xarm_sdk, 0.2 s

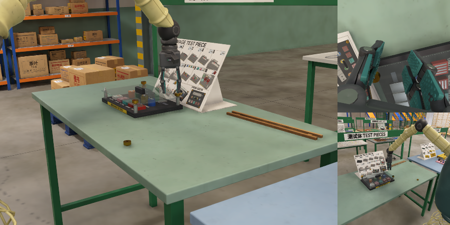R 847 -149 109, 1 -1 -100, -70 72 -1, 44. Base. Camera -301 -1289 466, 68 68 -27, 70 -71 -3
arm.set_servo_cartesian([847.0, -149.1, 109.3, -179.6, 0.0, -136.0])
arm.set_gripper_position(333)
base.move(0.0, 0.0, 0.0)

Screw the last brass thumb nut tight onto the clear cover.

arm.set_servo_cartesian([792.1, -171.7, 105.5, -180.1, 0.0, -117.7])
base.move(-0.1, 0.0, 0.0)
